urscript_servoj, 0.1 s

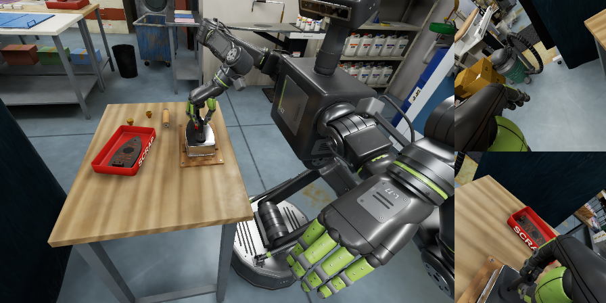R joints 109 23 -88 125 -109 97 -79, 396 -21 1001, 6 -1 -100, 100 -1 6, 9, tips 16 34 124, 24 56 125, 6 58 125, -10 43 56, -22 42 51. L joints -25 77 85 120 87 -115 27, 270 480 1099, 1 0 -100, -97 -26 -1, 96, tips 15 12 123, 21 -106 124, 4 -106 125, -13 -107 122, -28 -104 102. Torso joints 336. Base. Camera 462 596 1406, -20 -73 -65, -98 20 6
servoj([1.9107, 0.4045, -1.5292, 2.1822, -1.9013, 1.6875, -1.3827]) # right
rq_move(232) # right
set_thumb([0.016, 0.034, 0.124]) # right
set_index([0.024, 0.056, 0.125]) # right
set_middle([0.006, 0.058, 0.125]) # right
set_ring([-0.010, 0.043, 0.056]) # right
set_little([-0.022, 0.042, 0.051]) # right
servoj([-0.4363, 1.3469, 1.4765, 2.0958, 1.5137, -2.0072, 0.4699]) # left
rq_move(0) # left
set_thumb([0.015, 0.012, 0.123]) # left
set_index([0.021, -0.106, 0.124]) # left
set_middle([0.004, -0.106, 0.125]) # left
set_ring([-0.013, -0.107, 0.122]) # left
set_little([-0.028, -0.104, 0.102]) # left
set_torso([0.336])
set_base([0.000, 0.000, 0.0000])

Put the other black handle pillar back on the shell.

servoj([1.8794, 0.4032, -1.5617, 2.2020, -1.9484, 1.6761, -1.3566]) # right
rq_move(255) # right
set_thumb([0.018, 0.046, 0.120]) # right
set_index([0.022, 0.048, 0.122]) # right
set_middle([0.006, 0.053, 0.122]) # right
set_ring([-0.010, 0.044, 0.055]) # right
set_little([-0.021, 0.041, 0.052]) # right
set_base([0.000, 0.000, -0.0002])
